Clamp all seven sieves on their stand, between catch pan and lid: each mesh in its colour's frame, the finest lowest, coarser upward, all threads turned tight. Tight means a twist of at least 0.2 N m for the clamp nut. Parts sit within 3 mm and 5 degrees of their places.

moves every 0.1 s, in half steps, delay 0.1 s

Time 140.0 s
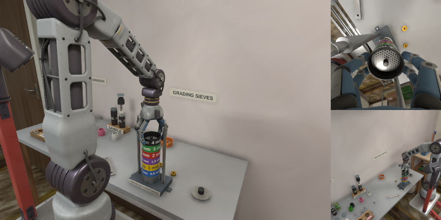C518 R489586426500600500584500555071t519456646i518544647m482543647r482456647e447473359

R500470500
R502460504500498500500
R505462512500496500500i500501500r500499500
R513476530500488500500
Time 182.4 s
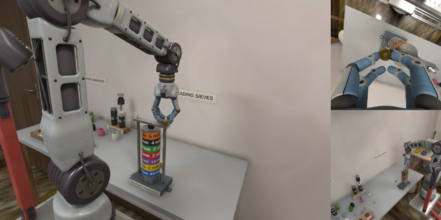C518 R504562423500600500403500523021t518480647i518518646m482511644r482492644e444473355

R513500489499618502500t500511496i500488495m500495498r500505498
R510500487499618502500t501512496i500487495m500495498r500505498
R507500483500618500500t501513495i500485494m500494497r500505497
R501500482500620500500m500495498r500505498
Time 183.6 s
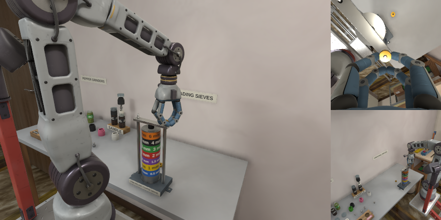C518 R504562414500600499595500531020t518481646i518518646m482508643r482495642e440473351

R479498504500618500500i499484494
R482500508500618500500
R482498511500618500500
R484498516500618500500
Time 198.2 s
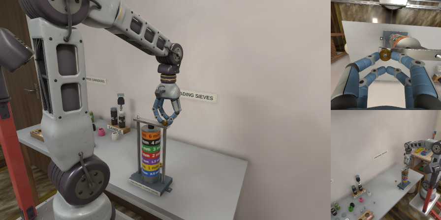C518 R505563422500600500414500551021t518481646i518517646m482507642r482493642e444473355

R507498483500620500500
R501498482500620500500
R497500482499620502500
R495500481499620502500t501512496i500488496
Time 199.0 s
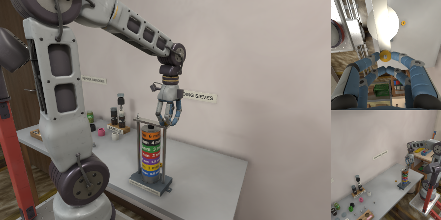C518 R506563415501600500565500576021t518481647i518518646m482507642r482493642e441473352

R480500495500620500500t500508497i499490496m500502500r500498500
R479498500500618500500t501506498i499492497m500504501r500496501
R480498502500618500500t501505499i499493498m500504502r500496502
R480500507500620500500t501506498i499489497m500501501r500499501
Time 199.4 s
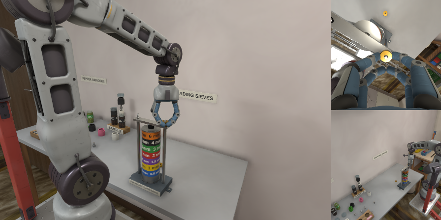C518 R503563413500600500600500500021t518482646i518520646m482509643r482491643e439473350

R482500511500620500500t500508497i499487495m500497499r500503499
R486500513500618500500t500506498i499488496m500498499r500502499
R488500516500618500500t500504499i499490497m500501500r500499500
R490500517500618500500i499491497m500503501r500497501
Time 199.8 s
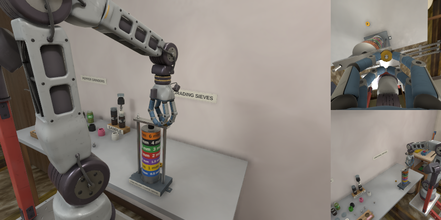C518 R499563415500600500565500424021t518483646i518520647m482509643r482491643e438473349

R494500518500620500500t500503498i499492497m500503501r500497501
R499500518500620500500t500502499i499492498m500503501r500497501
R502500517500612500500t500503499i499492498
R500500512500570500500t500507498i499487496m500496499r500503499
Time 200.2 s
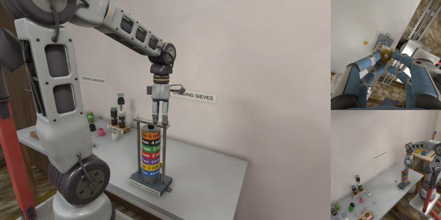C518 R498563419500600500483500401022t519482646i518520647m482512644r482488644e440473350

R500500504500526500500t500510496i499484494m500492497r500508497
Ri499484494
Rt500511497i499485495
Rt500507498i499489497m500499500r500501500
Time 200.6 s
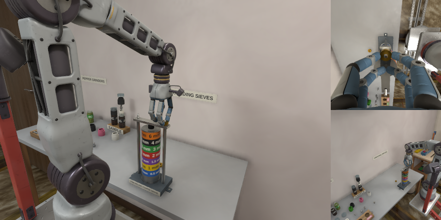C518 R499563420500600500453500411021t519482646i518519646m482507642r482493642e441473351

Rt500502499i500496499m500500501r500499500
Rt500499500i500500499m500501500
Ri500501500m500501500r500499500
R500500500502496501500t500499500m500502500r500499500
R498500499502488501500i500501500m500502500r500498500
R498500496500472500500t500497499i500503499m500504500r500496500
R498500492500436500500i500504499r500496500
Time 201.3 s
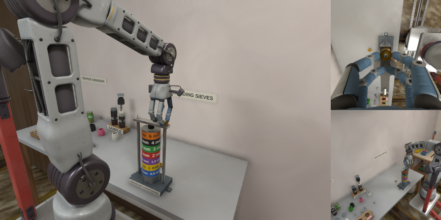C518 R498563420500600500457500410025t519480647i518521647m482509643r482491643e441473351

R499500486500400500500t500498500i500502500m500504501r500495501
R500500479500382500500m500508502r500492502
R504500481500378500500i500499501m500509503r500491503
R507500483500378500500m500508502
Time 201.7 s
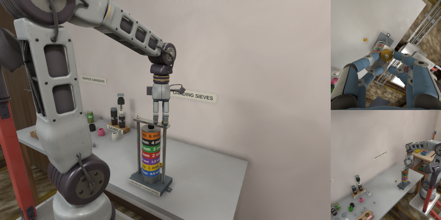C518 R498563417500600500519500402031t519477646i518524646m482514644r482485643e439473349

R512500486500380500500i500499500m500505502r500495502
R514500487500380500500
R518500492500378500500
R518500497502378501500m500501500
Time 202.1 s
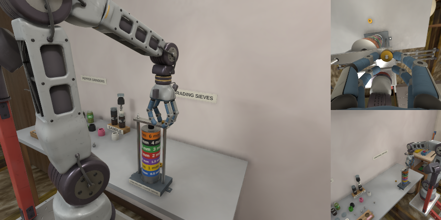C518 R500563414500600500588500452030t519477646i518523647m482522646r482478646e438473349

R518502501502378501500
R519500504500378500500
R517500507501378498500
R515500511501378498500
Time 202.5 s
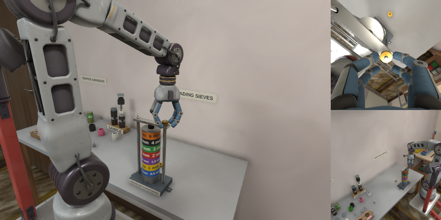C518 R504563414500600500593500538030t519477646i518523647m482523647r482478646e440473351

R513500514500378500500
R509502517500380500500
R503500518500380500500
R501500519500378500500
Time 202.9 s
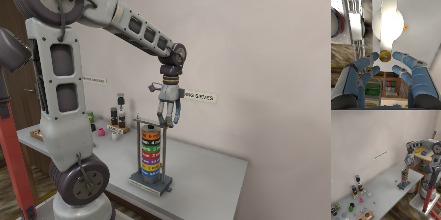C518 R507563417500600500530500596030t519477646i518523647m482523647r482478646e443473354

R496500519500378500500
R493500517502378501500
R489500515502378501500
R486502513500380500500
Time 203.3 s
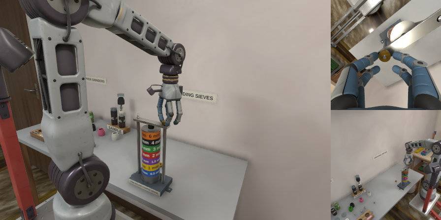C518 R506563420500600500444500583030t519477646i518523647m482523647r482478646e444473355

R483500509501380498500
R481500505500378500500
R481500501500378500500
R481500496500378500500
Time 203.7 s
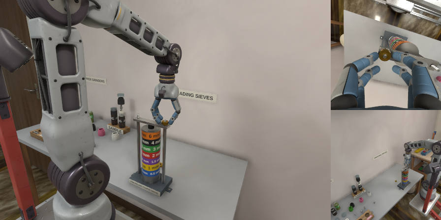C518 R503563422500600500400500510030t519477647i518523647m482523647r482478646e444473355

R483500493502388501500
R491500495502428501500
R497500498500472500500
hold
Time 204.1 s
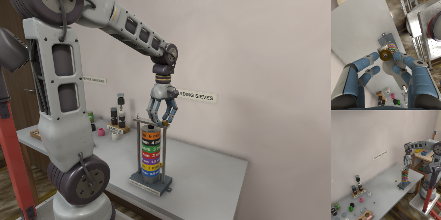C518 R500563422500600500420500440030t519477646i518523647m482523647r482478646e442473353

R500500500
Rt500501500i500498500m500498500r500501500
Rt500505500i500495500m500495500r500504500
R500500500500502500500
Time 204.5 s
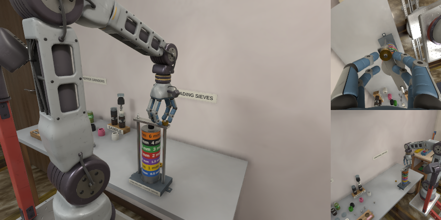C518 R500563422500600500422500438028t519478646i518522647m482522647r482478646e442473353

R500500500500504500500t500501500i500499500m500499500r500501500
R500500500500508500500t500503498i500495498m500495498r500505498
R503500502500524500500t500507497i500489496m500490496r500510496
R507500504500548500500t500510496i500486495m500487495r500513495
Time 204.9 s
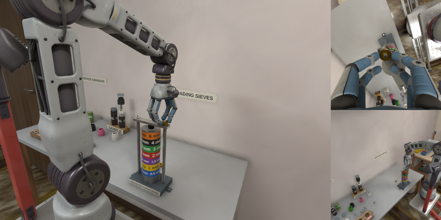C518 R500563422500600500419500442023t519480646i518519646m482517645r482483645e442473353

R511500504500580500500r500509497
R516500505500604500500t500510497i500486495m500494498r500506498
R518500501500616500500t500511497r500503500
R518500497500618500500m500498500
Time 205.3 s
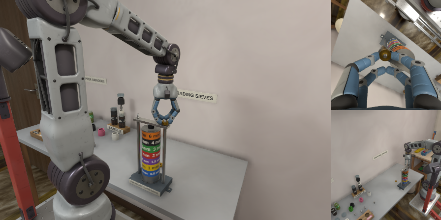C518 R503563423500600500400500500021t519481646i518517646m482507642r482493642e443473354

R516500493499620502500
R513500489499620502500
R511500485500620500500
R507500483498620499500t500510496i500489496m500499499r500501499
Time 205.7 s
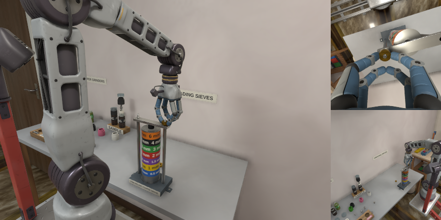C518 R506563421500600500435500576021t518480647i518517646m482507642r482493643e445473356

R504500481499620502500t500510497i500490497r500499500
R499500481499618502500t500509497m500501500
R494498483500618500500t501511496i500489496m500499500r500501500
R491500483500620500500i500488495r500502499
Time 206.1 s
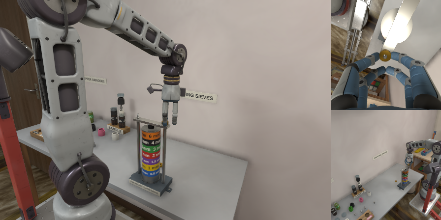C518 R507563417500600500516500599021t518480647i518517646m482507642r482492643e444473355

R487500486500620500500
R484500488500620500500i499488496
R482498492500620500500
R480498495500618500500
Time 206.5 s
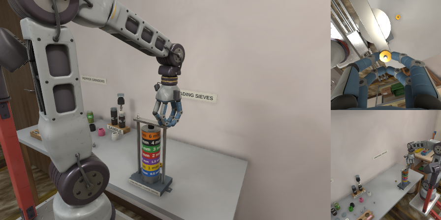C518 R505563414501600500586500551021t518481646i518518646m482507643r482493642e441473352

R479500500500618500500
R479500504500620500500
R480500507502620501500t500508497i499487495r500500501
R482498511502618501500t500507497i499487495m500501500r500499500
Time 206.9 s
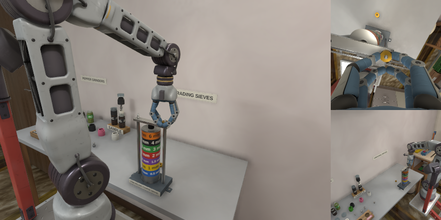C518 R501563414501600500594499467021t518482646i518519647m482507643r482493642e439473349

R485498514500618500500t500506498i499488496r500499500
R488500516499618502500i499488496
R492500518500620500500t500507498i499485495m500499500r500501500
R493500519500620500500i499485495
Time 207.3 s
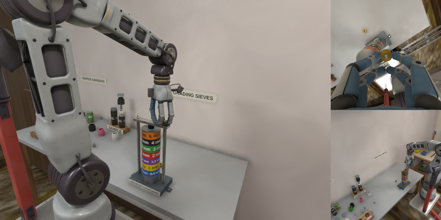C518 R499563416500600500537500407021t518482646i518520647m482508643r482492643e439473349

R498498520500618500500i499485495
R501500519500610500500i499487496
R502500513500570500500t500506498i499489496m500502500r500498500
R500498504500528500500t500504498i499491497m500503501r500497501
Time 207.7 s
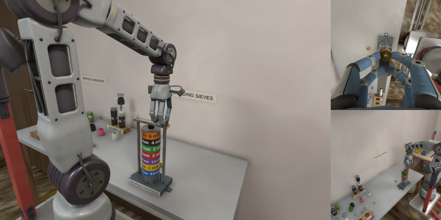C518 R499563420500600500458500409021t519482646i518519647m482507643r482492643e441473351

Ri499492497m500504501r500496501
Ri499490497m500502501r500498501
R499500502i499491497m500499500r500501500
Rt500502500i500497500
Rt500499500i500501500m500499499r500501499
Rm500501500r500499500
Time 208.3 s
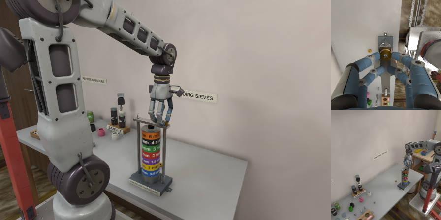C518 R499563420500600500453500412022t519481646i518519647m482510644r482490644e441473351

R500500500500496500500t500499500i500501500m500502500r500498500
R498500499500486500500t500499500m500502500r500498500
R498500496500472500500t500497500i500503499m500504500r500496500
R497500489500436500500
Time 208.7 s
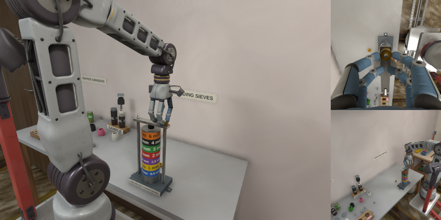C518 R498563420500600500457500410025t519480646i518521647m482511643r482489643e441473351

R499500486502402501500m500503501r500497501
R501500482502384501500i500501500m500507502r500494502
R504500481500382500500m500508502r500493502
R507500483501382498500m500507502r500493502
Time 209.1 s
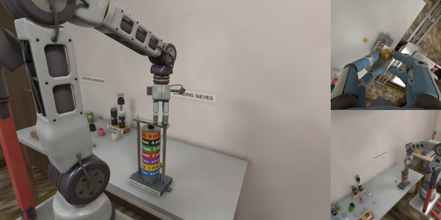C518 R498563417500600500517500401030t519477646i518524646m482515644r482485644e439473350

R511500485500382500500i500499500
R514500487500380500500m500502501r500497501
R517500491500380500500m500502501
R518500497502380501500
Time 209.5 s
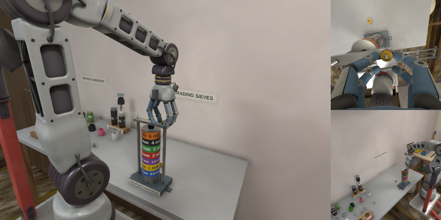C518 R500563414500600500586500449030t519477646i518523646m482522646r482478646e438473349

R518500501500382500500
R517502503500382500500
R518502506500380500500
R516500509500380500500
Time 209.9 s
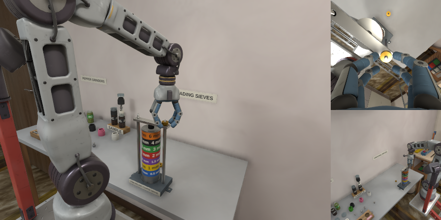C518 R504563414500600500595500533030t519477646i518523646m482523647r482477646e440473351

R513500514500382500500
R509500517502382501500
R506500517502380501500
R502500517501380498500
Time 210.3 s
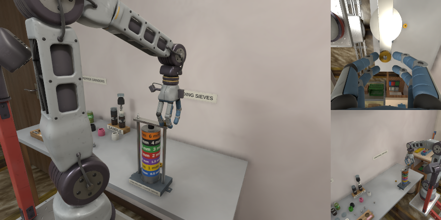C518 R507563416500600500536500593030t519477646i518523646m482523647r482477646e443473354

R498502520501382498500
R493500517500382500500
R489500515500380500500
R486500513500380500500
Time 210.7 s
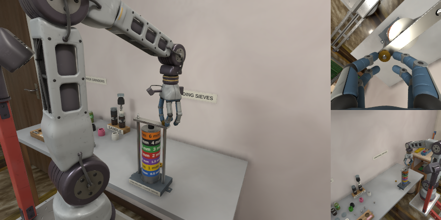C518 R507563420500600500452500588030t519477646i518523646m482523647r482477646e444473355

R487500511500390500500
R490500506500430500500
hold
R500500500500496500500
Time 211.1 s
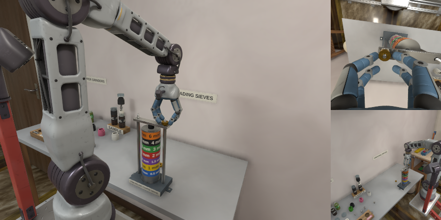C518 R504563422500600500406500533030t519477646i518523646m482523647r482477646e444473355

hold
Rt500501500m500498500r500501500
Rt500505500i500496500m500494500r500505500
Rt500508500i500492500r500508500
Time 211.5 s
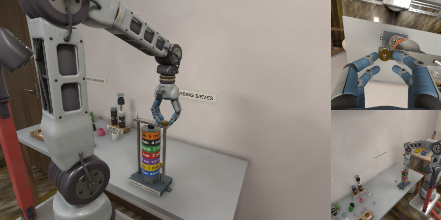C518 R504563422500600500405500532030t519477646i518523646m482523647r482477646e444473355

R501500498500502500500t500499500i500490500m500495500r500504500
R501500498500508500500i500496500m500495499r500504500
R503500499500526500500t500503499i500499499m500498499r500501500
R506500497500548500500t500518494i500482492m500482492r500518492
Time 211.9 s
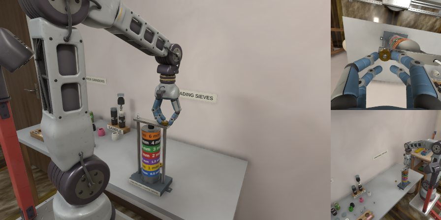C518 R504563422500600500406500534025t519477647i518518647m482516647r482483646e444473355

R511500493500580500500t500529488i500466481m500468482r500533482
R511500488500604500500t500535481i500456471m500462474r500538473
R510500487500616500500t500533482m500470479r500531479
R505500484500620500500t500533482m500469479r500531479
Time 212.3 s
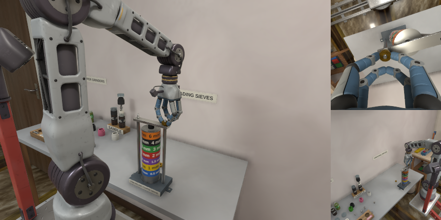C518 R506563421500600500436500577019t518481646i518516646m482505642r482495642e445473355

R501500482500620500500
R498500483500620500500
R494500483499620502500
R490498485500620500500
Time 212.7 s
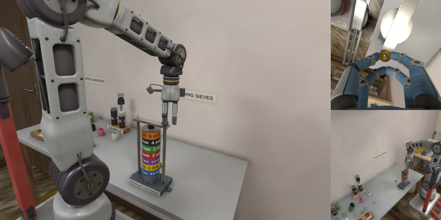C518 R507563417501600500517500598019t518481646i518516646m482505642r482495642e443473354

R486498488500620500500
R483498490500614500500
R485500494502588501500
R489498498500558500500
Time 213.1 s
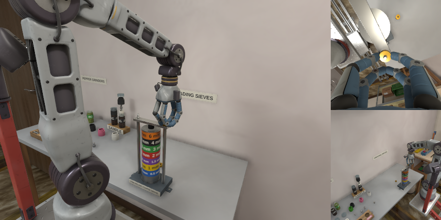C518 R505563414500600500586500551019t517482646i518517646m482505642r482495642e441473352

R491498499500544500500
R490500501500540500500
R490498501502540501500
R492498502502538501500
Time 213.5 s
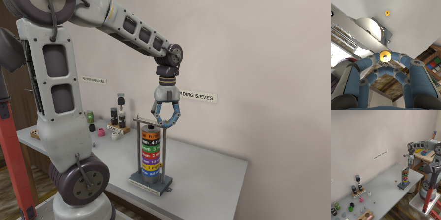C518 R504563413501600500599500516019t517482646i518517646m482505642r482495642e439473350

R492500502500538500500
R491498504500540500500t501532482i499456472r500531478
R491498504500540500500
R491500504500538500500
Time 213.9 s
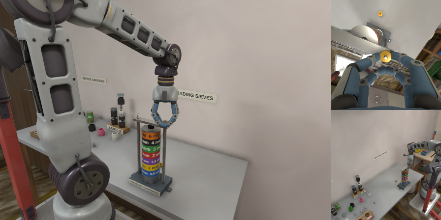C518 R502563413500600500599500487019t518483646i518517646m482505642r482495642e439473350

R493500505502538501500i499456471
R493498505502540501500i499456471
R493498505500540500500t501531483i499456472
R492500507500538500500i499456471
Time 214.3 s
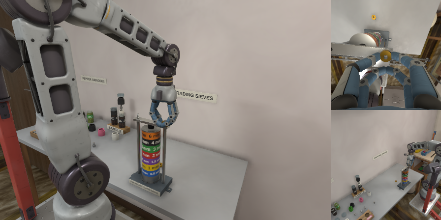C518 R501563414500600500591500459019t518483646i518518646m482505642r482495642e438473349

R492498507500538500500i498456471
R493498505502540501500i498456471
R494500506502540501500i498455471
R494498506499540502500i498455471
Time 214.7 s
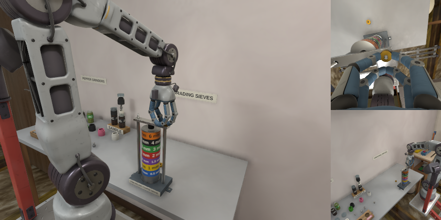C518 R500563414501600500576500435018t518483646i518518646m482505642r482495642e438473349

R493498508499540502500i498455471
R493500508500538500500i498455471
R494500506500530500500i498455471
R497500505502520501500i498455471
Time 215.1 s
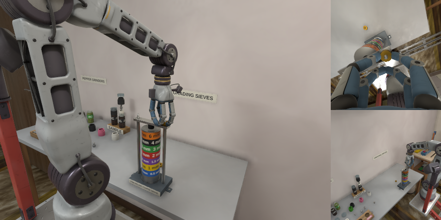C518 R499563415500600499555500416019t518483646i518518646m482505642r482495642e439473349

R497500505502516501500i498455471
R497498505500514500500i498455471
R497500505500514500500i498455471
R496500502500514500500i498455471
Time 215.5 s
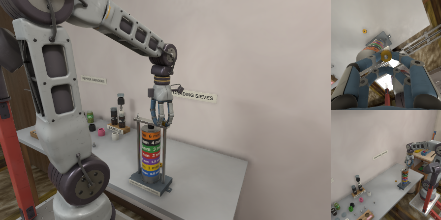C518 R499563416500600500544500410019t518483646i518518647m482505642r482495642e439473349

R496500502502514501500i498455471
R500500500500498500500i498455471
R500500500500492500500i498455471
Ri498455471
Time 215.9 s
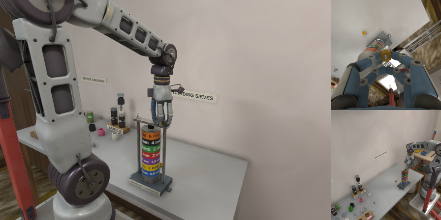C518 R499563416500600500539500408019t518483646i518518646m482505642r482495642e439473349

Ri498455471
Ri497455471
Rt501521490i498468484m500479487r500521487
Rt500505499i499491498m500494498r500506498
Rt500499500i500500501m500500501r500500501
Ri500500499m500500499r500500499
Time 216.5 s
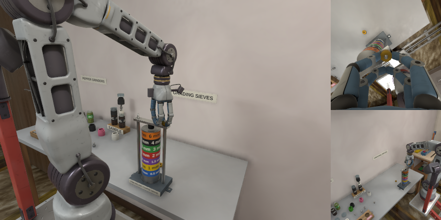C518 R499563416500600500541500409021t517482646i518520647m482506643r482494643e439473349

Rt500499499i500500499m500500499r500500499
Rm500500499r500500499
Rt500497500i500502500m500503500r500498500
Rt501493501i500505500m500512502r500488502
Ri500506499m500514503r500486503
Ri500503500m500513503r500487503
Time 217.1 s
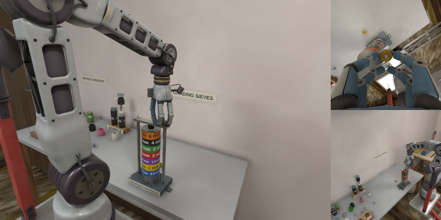C518 R499563416500600500541500409032t518476646i518524647m482514644r482487644e439473349

R500494500t501500500i500500499m500508502r500492502
R500480500t500501500i500499500m500505501r500495501
R502466501
R500460504500496500500
